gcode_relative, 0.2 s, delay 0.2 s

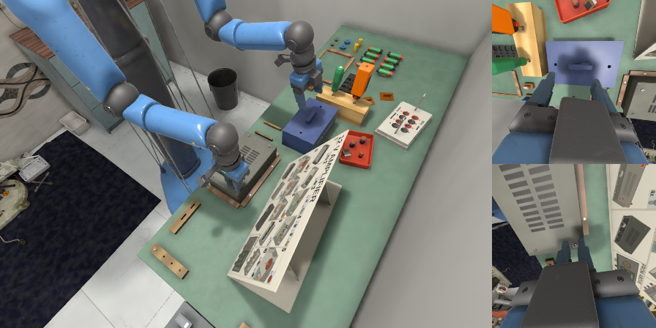R 481 -153 96, 0 0 -100, 100 1 0, 18. L 523 217 172, 18 15 -97, -17 -97 -18, 71. Base. Camera 785 -396 780, -39 39 -83, 80 59 -9

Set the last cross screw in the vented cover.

T1 G91 G1 X-13.5 Y-40.7 Z2.5
